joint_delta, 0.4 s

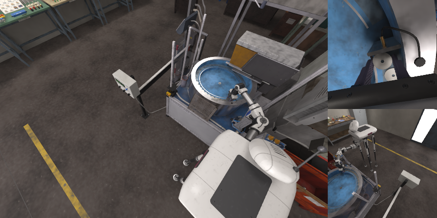R joints 6 100 -91 67 -81 92 -74, 806 297 101, 3 1 -100, -71 -71 -2, 44. Torso joints 660. Base. Camera -214 325 1235, 34 33 -88, 68 -73 -1

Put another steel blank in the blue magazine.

R496523514485515525493490 B500500500
